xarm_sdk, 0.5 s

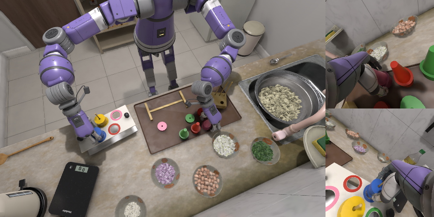R 499 -470 154, 3 4 -100, 99 13 3, 42, tips 16 15 124, 24 72 125, 6 73 125, -10 43 55. L 601 51 48, 0 1 -100, -93 -37 0, 57, tips 15 -11 124, 24 -83 125, 6 -83 125, -10 -40 66. Base. Camera 814 -256 855, -42 13 -90, 34 94 -2
right.set_servo_cartesian([499.1, -470.4, 153.9, 178.2, -1.8, 97.7])
right.set_gripper_position(372)
right.move_thumb(15.9, 15.4, 124.3)
right.move_index(24.1, 72.2, 125.5)
right.move_middle(6.3, 72.6, 125.2)
right.move_ring(-10.0, 42.9, 55.4)
left.set_servo_cartesian([600.8, 50.8, 47.8, 179.9, 0.5, -68.4])
left.set_gripper_position(507)
left.move_thumb(15.4, -10.8, 124.1)
left.move_index(23.8, -83.1, 125.2)
left.move_middle(6.3, -82.9, 125.1)
left.move_ring(-9.9, -40.4, 66.1)
base.move(0.0, 0.0, 0.0)

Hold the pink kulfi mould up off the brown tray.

right.set_servo_cartesian([499.1, -470.6, 132.7, 178.3, -1.6, 97.7])
right.set_gripper_position(254)
right.move_thumb(15.9, 19.3, 123.8)
right.move_index(23.6, 70.2, 125.0)
right.move_middle(6.3, 71.1, 124.8)
right.move_ring(-9.9, 42.5, 55.8)
left.set_servo_cartesian([601.0, 50.5, 32.7, 180.0, 0.4, -68.4])
left.set_gripper_position(358)
left.move_thumb(15.0, -19.0, 124.1)
left.move_index(23.8, -73.2, 125.2)
left.move_middle(6.3, -72.9, 125.1)
left.move_ring(-9.9, -40.4, 66.2)
base.move(0.1, -0.3, 0.0)
